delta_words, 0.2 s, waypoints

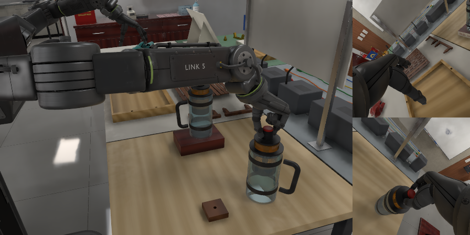R 192 337 547, 2 100 -2, 97 -1 25, 10, tips 13 24 104, 13 56 105, 6 38 52, -9 36 47, -18 35 43. L -188 246 1133, 0 100 0, -97 0 -23, 81, tips 13 10 103, 18 -89 104, 3 -90 105, -11 -90 102, -24 -88 86. Base. Camera 1328, -2 47 88, 100 5 0

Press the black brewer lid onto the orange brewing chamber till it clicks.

R down 12 close 10t502512497i501488497m500500500r500500500l500500500 L right 0 tipaway 0 B500501501
